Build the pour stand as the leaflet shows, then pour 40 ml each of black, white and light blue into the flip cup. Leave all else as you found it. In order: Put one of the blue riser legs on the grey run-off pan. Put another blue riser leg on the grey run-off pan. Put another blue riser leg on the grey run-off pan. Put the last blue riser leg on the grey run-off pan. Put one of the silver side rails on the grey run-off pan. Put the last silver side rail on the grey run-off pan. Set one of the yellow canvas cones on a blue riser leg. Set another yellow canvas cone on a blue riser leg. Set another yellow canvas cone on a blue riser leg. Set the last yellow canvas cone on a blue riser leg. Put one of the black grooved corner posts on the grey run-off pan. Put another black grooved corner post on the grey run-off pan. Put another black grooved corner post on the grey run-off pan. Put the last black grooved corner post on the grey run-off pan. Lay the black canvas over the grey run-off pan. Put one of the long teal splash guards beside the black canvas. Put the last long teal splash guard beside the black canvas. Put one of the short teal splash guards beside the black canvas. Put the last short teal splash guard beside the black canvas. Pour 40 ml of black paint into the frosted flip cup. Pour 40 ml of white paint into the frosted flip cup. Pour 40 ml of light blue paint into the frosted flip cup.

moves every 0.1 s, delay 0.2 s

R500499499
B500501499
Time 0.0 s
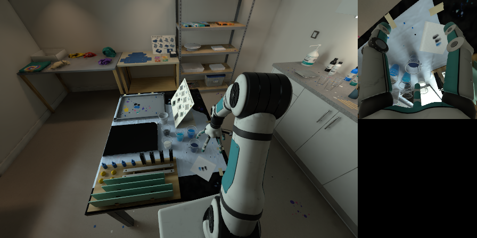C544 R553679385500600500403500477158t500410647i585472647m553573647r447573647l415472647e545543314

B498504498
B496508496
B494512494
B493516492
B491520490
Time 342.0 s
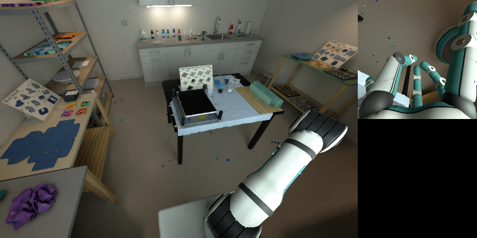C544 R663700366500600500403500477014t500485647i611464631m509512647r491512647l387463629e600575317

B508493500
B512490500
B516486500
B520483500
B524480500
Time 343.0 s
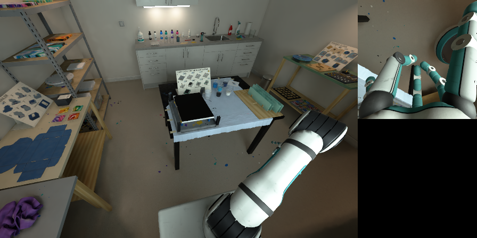C544 R664700367500600500403500477014t500485647i611464631m509512647r491512647l387463629e599575315

B545463499
B547461500
B550459500
B552456500
B553455500
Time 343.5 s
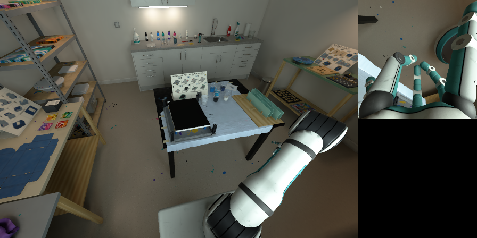C544 R664700366500600500403500477014t500485647i611464631m509512647r491512647l387463629e598575314

B555454500
B556453499
B557452499
B558451500
R499499499 B559451500
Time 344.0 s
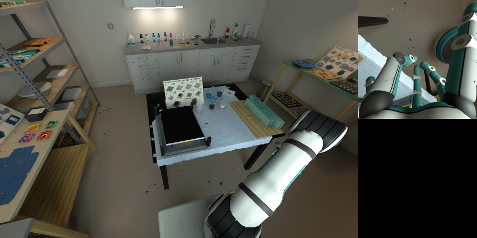C544 R664700366500600500403500477014t500485647i611464631m509512647r491512647l387463629e598575313

B559451500
B559452500
B558452500
B557452500
B556453500
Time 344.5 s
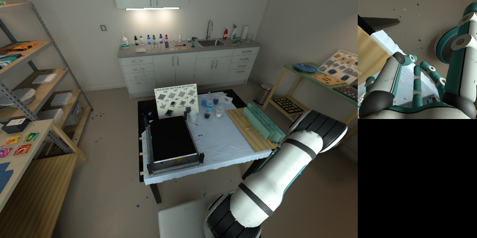C544 R663700366500600500403500477014t500485647i611464631m509512647r491512647l387463629e599575317

B555454499
B553456499
B551457500
B549459500
B546461500
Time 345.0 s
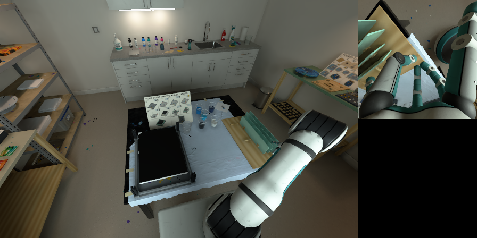C544 R663700366500600500403500477014t500485647i611464631m509512647r491512647l387463629e598575313

B543464500
B541466500
B538469500
B534471500
B530474500
